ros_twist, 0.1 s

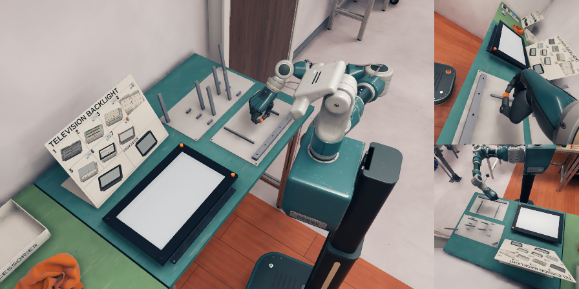R 321 -332 106, 3 7 -100, 45 89 7, 2, tips 18 34 106, 18 58 108, 6 44 66, -10 41 59, -21 40 54. Base. Camera 29 692 1205, 27 -59 -76, -91 -42 -1

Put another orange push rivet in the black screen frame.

twist: {linear: {x: 0.108, y: 0.200, z: 0.003}, angular: {x: 0.00, y: 0.00, z: 0.00}}
gripper: {position: 0.000}
thumb: {thumb_x: 0.000, thumb_y: 0.000, thumb_z: 0.000}
index: {index_x: 0.000, index_y: 0.000, index_z: 0.000}
middle: {middle_x: 0.000, middle_y: 0.000, middle_z: 0.000}
ring: {ring_x: 0.000, ring_y: 0.000, ring_z: 0.000}
little: {little_x: 0.000, little_y: 0.000, little_z: 0.000}
cmd_vel: {linear: {x: 0.000, y: 0.000}, angular: {z: 0.00}}
